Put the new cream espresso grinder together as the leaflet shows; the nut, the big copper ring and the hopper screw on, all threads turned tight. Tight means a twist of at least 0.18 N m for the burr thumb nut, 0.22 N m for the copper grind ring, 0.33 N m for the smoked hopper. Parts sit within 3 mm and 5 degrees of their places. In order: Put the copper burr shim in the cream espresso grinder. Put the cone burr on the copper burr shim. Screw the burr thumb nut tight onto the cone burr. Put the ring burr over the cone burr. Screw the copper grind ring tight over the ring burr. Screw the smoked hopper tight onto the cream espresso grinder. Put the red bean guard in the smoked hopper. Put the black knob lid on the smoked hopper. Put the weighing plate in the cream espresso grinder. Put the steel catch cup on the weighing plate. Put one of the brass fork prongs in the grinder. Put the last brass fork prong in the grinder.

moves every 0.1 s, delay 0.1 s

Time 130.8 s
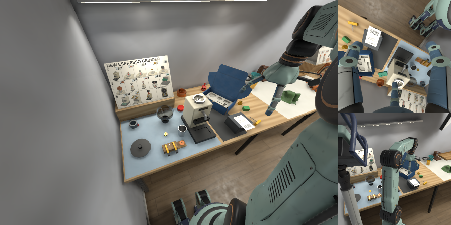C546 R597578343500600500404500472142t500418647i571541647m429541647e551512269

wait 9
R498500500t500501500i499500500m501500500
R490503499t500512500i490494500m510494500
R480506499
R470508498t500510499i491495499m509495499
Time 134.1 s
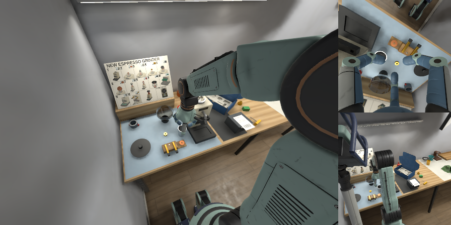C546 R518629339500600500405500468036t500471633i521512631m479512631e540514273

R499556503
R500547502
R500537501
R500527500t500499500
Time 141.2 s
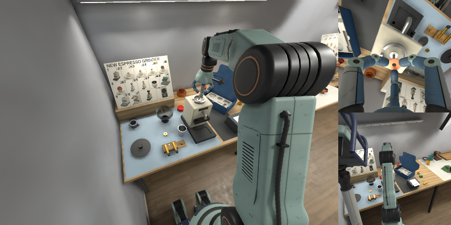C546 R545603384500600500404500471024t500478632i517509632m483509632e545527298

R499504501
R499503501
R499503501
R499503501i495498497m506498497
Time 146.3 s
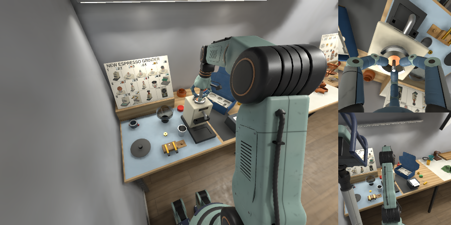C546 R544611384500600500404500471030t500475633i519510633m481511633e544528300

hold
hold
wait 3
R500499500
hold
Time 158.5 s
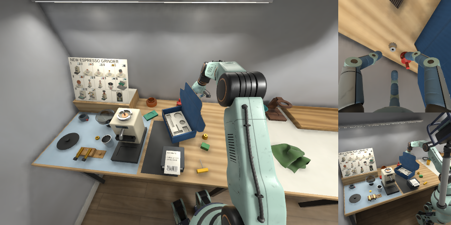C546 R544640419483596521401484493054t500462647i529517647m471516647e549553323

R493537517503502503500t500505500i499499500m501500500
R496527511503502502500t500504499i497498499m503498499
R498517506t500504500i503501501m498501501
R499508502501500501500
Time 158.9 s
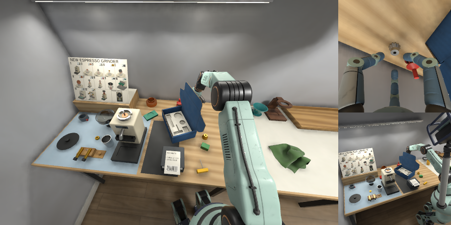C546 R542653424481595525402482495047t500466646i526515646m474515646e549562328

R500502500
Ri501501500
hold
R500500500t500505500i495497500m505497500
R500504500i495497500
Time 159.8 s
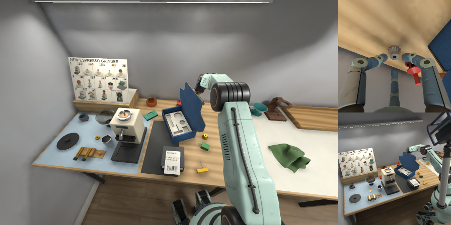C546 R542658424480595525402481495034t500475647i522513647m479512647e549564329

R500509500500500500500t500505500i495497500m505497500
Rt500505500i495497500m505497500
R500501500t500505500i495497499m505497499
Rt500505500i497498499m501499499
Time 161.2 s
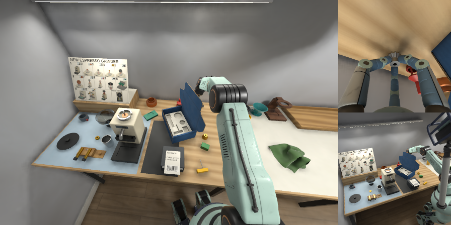C546 R542661424481595525402481496018t500483646i515508647m485508647e549565329

R500482500
R500471500
R499463499
R499455499500499500500
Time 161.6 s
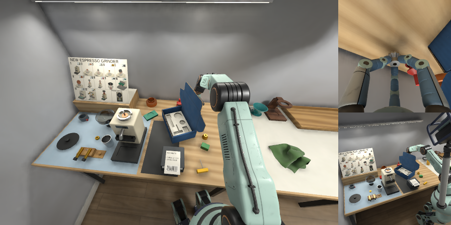C546 R542652424481595525402481496018t500483646i515508647m485508647e549560326

R499449498
R498447497500498500500
R497445497
R496446496499498500500
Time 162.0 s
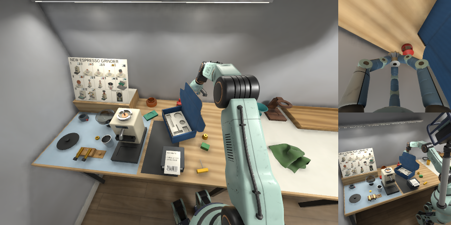C546 R541630423480595525402481493018t500483646i515508647m485508647e549552322

R495446494499498500500
R493446493500498500500i483493491
R492447492500498500500
R490448490500497500500
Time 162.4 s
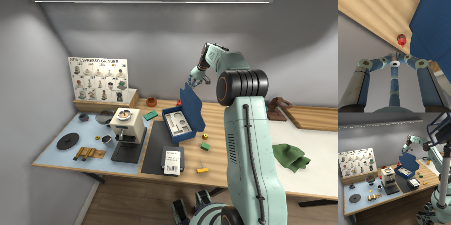C546 R538606421480595524402482491018t500483646i515508647m485508647e548546318

R488448488500497500500
R485450486500498500500
R483451484500498500500
R480453480499498500500
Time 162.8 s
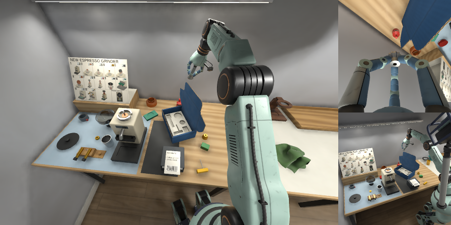C546 R532584415479595524402482487018t500483646i515508647m485508647e545542315

R476457477499498500500
R472462475500497501500
R468467472500497501500
R465473469500498500500
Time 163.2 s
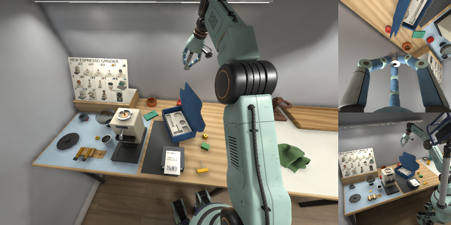C546 R521565405478595523403481484018t500483646i515508647m485508647e541536308

R462481467500498500500
R459489466500497500500
R458494466
R457500467499498501500
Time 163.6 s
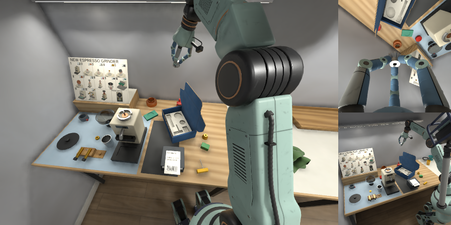C546 R504558391478595522404482480018t500483646i515508647m485508647e535525295

R457505468499497501500
R457510469
R457513469500498500500
R457515471500497500500
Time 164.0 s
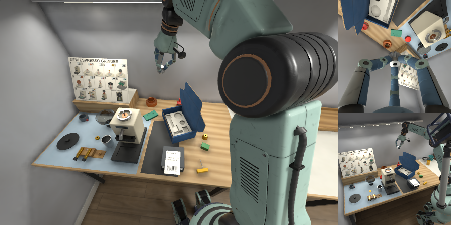C546 R485561377477595521404482478018t500483646i515508647m485508647e532520284

R457517473
R457521474499498501500
R458523475499497501500
R459525476
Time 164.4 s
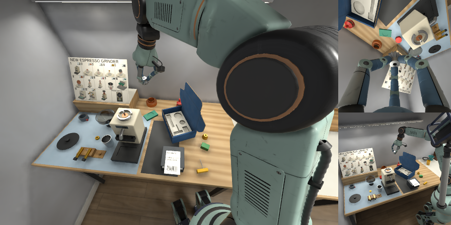C546 R466570365476595520405482474018t500483646i515508647m485508647e528519280

R459527478500498500500
R461531480500498500500
R463533483500498501500
R471534487
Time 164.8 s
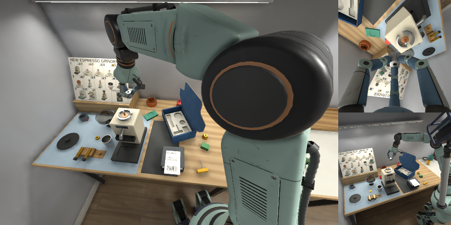C546 R448583356476595520406482472018t500483646i515508647m485508647e522521280

R479532491
R488524495500499500500
R495516498
R499507499
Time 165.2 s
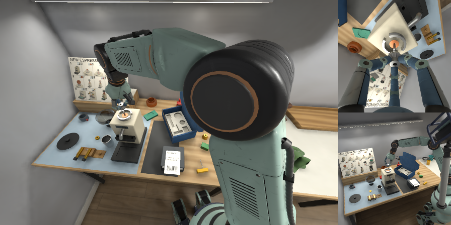C546 R440595352475595519406482470018t500483646i515508647m485508647e518523281

hold
hold
hold
hold
R501500501500500501500
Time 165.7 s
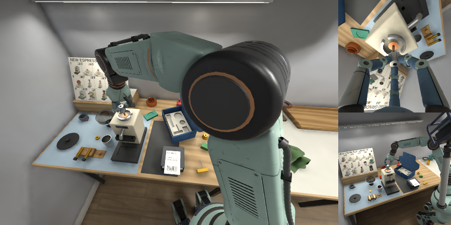C546 R440596352475595519406482470018t500483646i515508647m485508647e518523281

R501502502
R501503502
R500504501
R500505500
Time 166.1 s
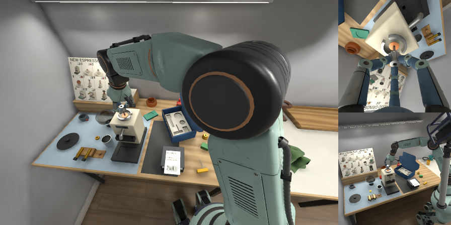C546 R440598353474595519407481470018t500483646i515508647m485508647e519523282

R500506500
R500506500
R500500500
hold
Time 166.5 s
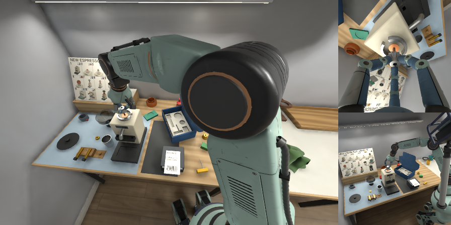C546 R440599353475595519406481470018t500483646i515508647m485508647e518523282

Rt500512494i482493490m517491491
hold
hold
hold
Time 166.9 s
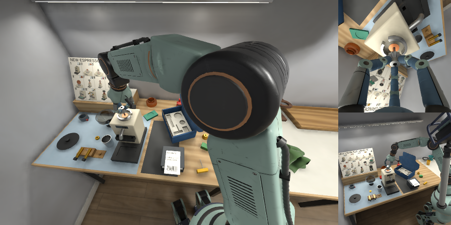C546 R440599352475595519406481470018t500483646i515509647m485508647e518523282

R500499501
R500497501
R500495500
R500494500
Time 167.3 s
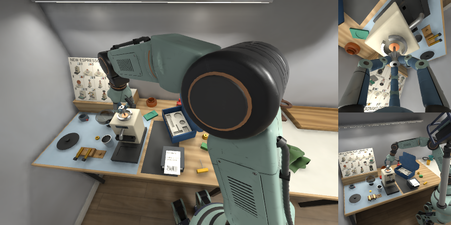C546 R440598353474595519406481470018t500483646i515509647m485508647e519523282

R500494500
hold
hold
hold
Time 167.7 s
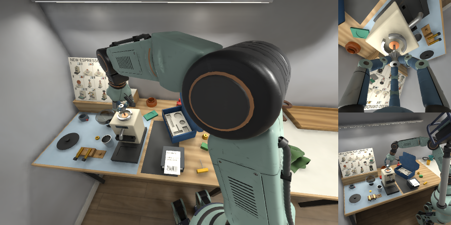C546 R440596353474595519407481470018t500483646i515509647m485508647e519523282

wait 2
R500502499
R500504499
R500504500
R500504500
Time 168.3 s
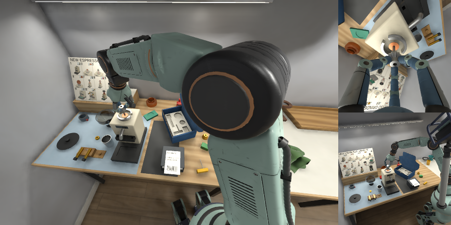C546 R440598353474595519406481470018t500483646i515509647m485508647e519523282

R500505500
R500505500
R500505500
R500499501
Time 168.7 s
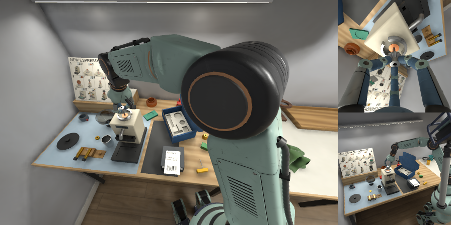C546 R440600352474595519407481470018t500484646i515509647m485508647e518523282

hold
R500497500
hold
hold
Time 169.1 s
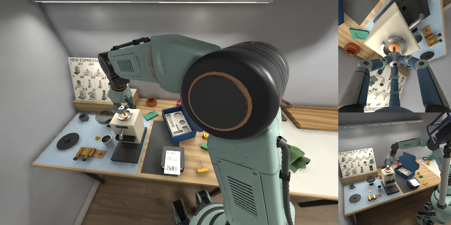C546 R440599352475595519406481470018t500484646i515509647m485508647e518523282

hold
R500497501
R500494501i483491490m518492490
R500494500
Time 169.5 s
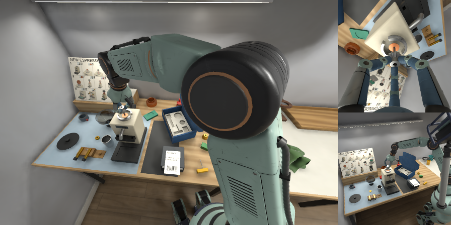C546 R440598353474595519406481470018t500484646i515509647m485509647e519523282

R500495499
hold
R500498500
hold
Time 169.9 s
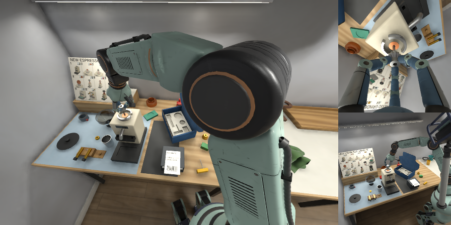C546 R440597353474595519407481470017t500484646i515508647m486509647e519523282

R500500500t500511495i482493490m516490491
hold
hold
R501500500500500499500
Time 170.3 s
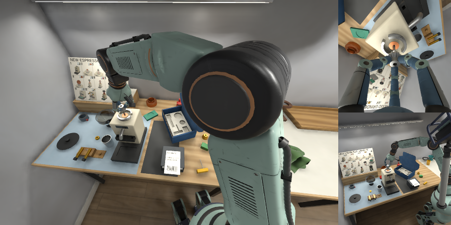C546 R440597353474595519407481470018t500483646i515508646m485508647e519523282

R501501500
R501502500
R501504500
R500505500
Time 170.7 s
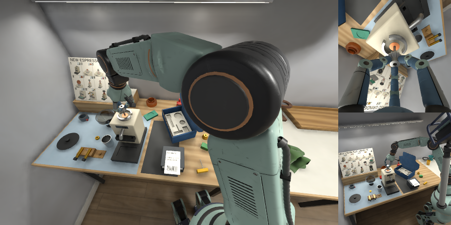C546 R441598353475595519406482470018t500483646i515508646m485508647e518523282

R500505500
R500505500
R500505500
R500507501
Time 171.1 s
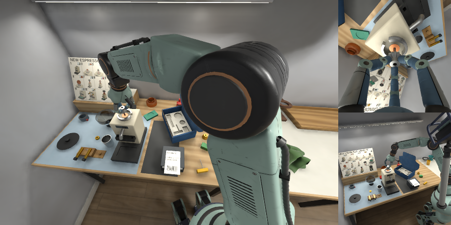C546 R440600353475595519406482470018t500483646i515508646m485508647e518523282

R500506500
R500505500
R500499501
hold
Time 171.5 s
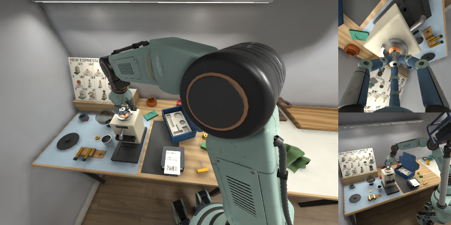C546 R441602352475595519406482470018t500483646i515509646m485508647e518523282

hold
hold
hold
hold
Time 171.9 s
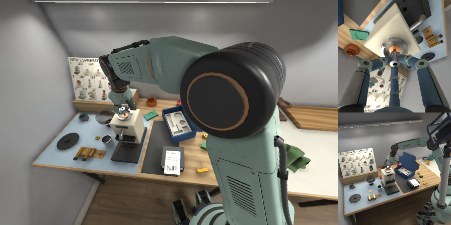C546 R441601353475595519406482470018t500483646i515509646m485508647e518523282

R500495500
R500490500
R500489500
R500491500
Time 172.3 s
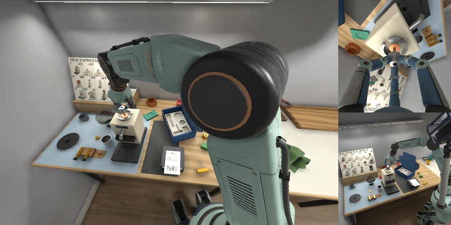C546 R440598353475595519406482470018t500483646i515509646m485508647e518523282

R500495500
R500498500
hold
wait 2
R500501499
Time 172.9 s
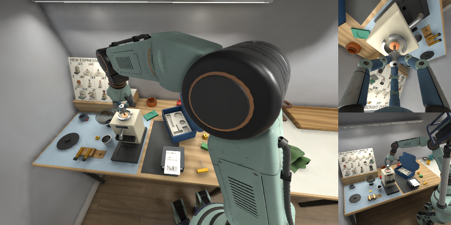C546 R440597353475595519406482470018t500483646i515509646m485508647e519523282

R500503499
R500504499
R500504500
R500504500
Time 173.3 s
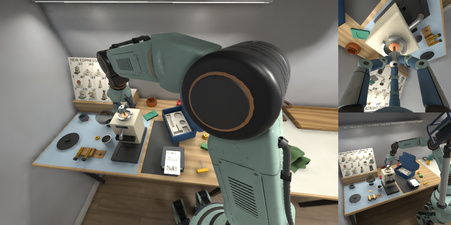C546 R440598352475595519406482470018t500483646i515509646m485508647e518523282

R500505500
R500505500
R500505500
R500505500
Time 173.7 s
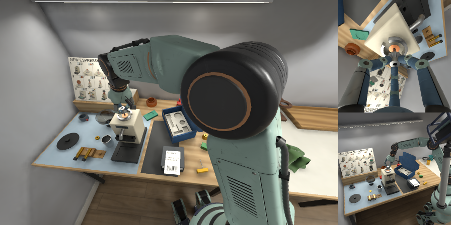C546 R440600352475595519406482470018t500483646i515509646m485508647e518523282

R501505500
R501504500
R500504500
R500505500
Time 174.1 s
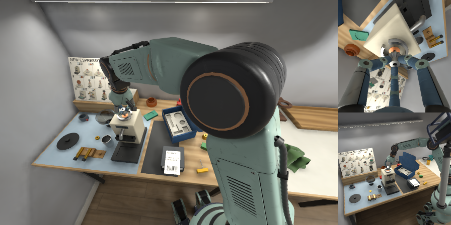C546 R441603352475595519406482470018t500483646i515509646m485508647e518523282

R500505500
R500505500i482493491m517492491
R500505500
R500505500
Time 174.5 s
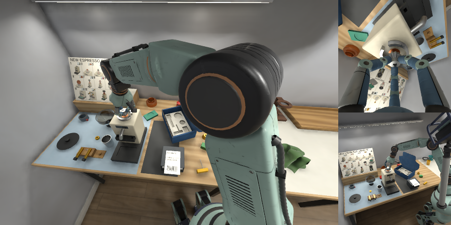C546 R440605352475595519406482470018t500484646i514509646m485509647e518524283

R500505500
R500505500
R500505500
R500505500
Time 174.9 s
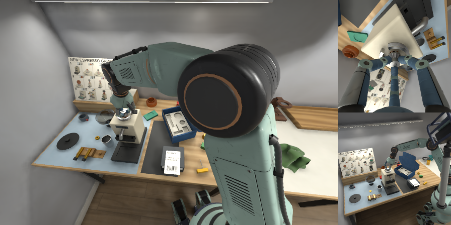C546 R440607352475595519406482470018t500484646i514509646m485509647e517524283

R500504500
R500500500
hold
R500500500
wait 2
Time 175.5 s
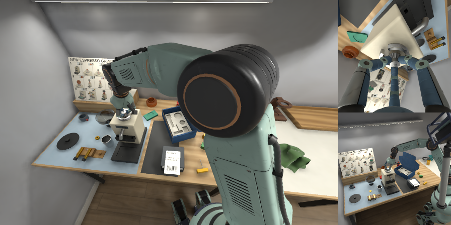C546 R440607352475595519406482470018t500484646i514509646m484509647e517524283

hold
Rt499510495i484492492m518493491
Rt500505497i492496496m509496496
Rt500499500i500501500m499500500
Rt500498500i502501500m498501500
Rt500496500i503502500m497502500
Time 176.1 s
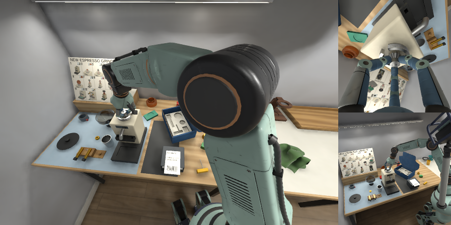C546 R440607352475595519406482470022t500482646i516510647m482510648e517524283

Rt500494500i505502499m496503499
Ri504502500
Rt500497501i503501500m498501500
hold
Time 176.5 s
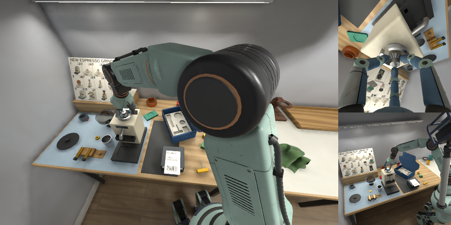C546 R440607352475595519406482470032t500476646i520512646m479512647e517524283

R500496500
R500490500
R500482500
R500475500
R500476499
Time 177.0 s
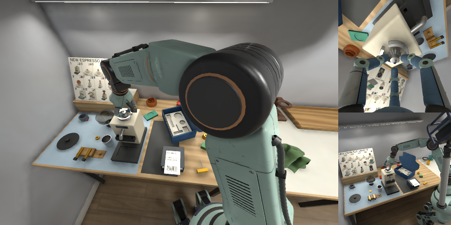C546 R440601352475595519406482470032t500476647i520512646m479512647e518523282

R500482500
R500490500
hold
hold
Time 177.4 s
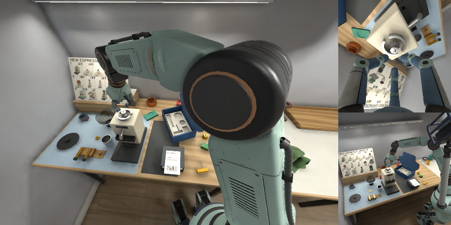C546 R440595352475595519406482470032t500476647i520512646m479512647e519522281

hold
B500501500
B501503500
B503507500
B505511500
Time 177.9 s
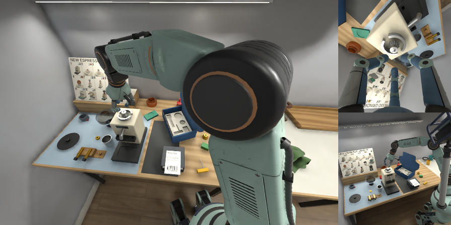C546 R440595352475595519406482470032t500476647i520512646m479512647e518522281

B506515500
B507518500
B509520500
B510523500
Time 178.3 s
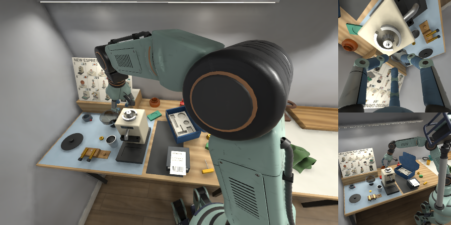C546 R440595352475595519406482470032t500476647i520512646m479512647e519522282

B511526500
B512529500
B513531500
B514533500
